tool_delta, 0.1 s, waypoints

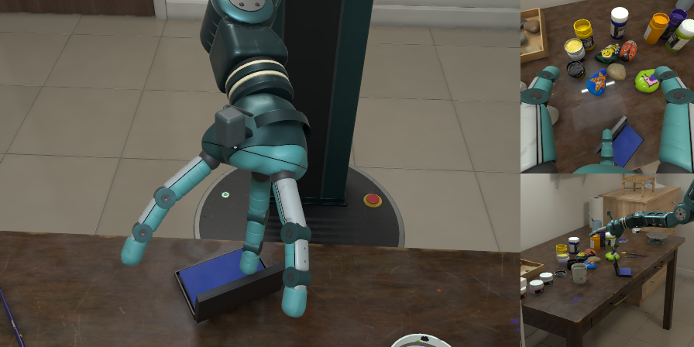R -29 426 322, -24 70 -67, -69 36 63, 148, tips 0 -84 153, 73 42 153, -73 42 153. Camera 606, 0 69 72, 100 0 0

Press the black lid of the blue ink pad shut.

R479498533500500500500t500500500i500500500
